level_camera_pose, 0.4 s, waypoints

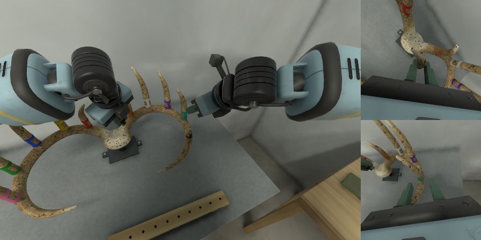R 49 296 346, -42 73 54, 79 0 61, 41. L -192 332 326, -13 94 32, 51 -22 83, 18. Base. Head 0 46. Camera 538, 0 72 70, 100 0 0
R512574336458573554579500561041 L452583331487594532551478583018 B500500500 E500500

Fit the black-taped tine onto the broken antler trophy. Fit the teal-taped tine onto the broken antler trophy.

R548577328464574557585500553041 L452583331487594532551478583001 B499499500
